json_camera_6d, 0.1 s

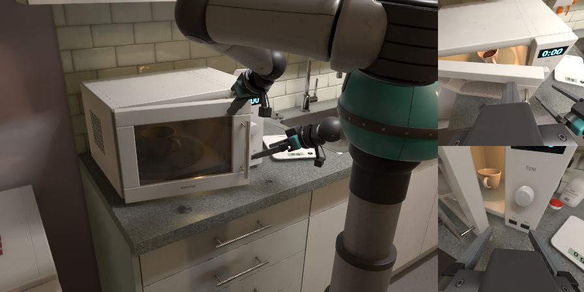R 148 14 1137, -70 26 67, 60 -30 74, 80. L 36 -97 995, -34 37 87, 88 -19 43, 0. Camera 573, 0 -92 -40
{"right": {"position": [0.148, 0.014, 1.137], "rotation": [-0.396, -0.917, -0.056, 0.599, -0.303, 0.741], "gripper": 0.080}, "left": {"position": [0.036, -0.097, 0.995], "rotation": [-0.322, -0.910, 0.260, 0.884, -0.190, 0.428], "gripper": 0.000}}

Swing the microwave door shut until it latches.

{"right": {"position": [0.147, 0.014, 1.137], "rotation": [-0.395, -0.917, -0.056, 0.600, -0.304, 0.740], "gripper": 0.080}, "left": {"position": [0.022, -0.111, 1.030], "rotation": [-0.264, -0.947, 0.186, 0.903, -0.175, 0.392], "gripper": 0.000}}
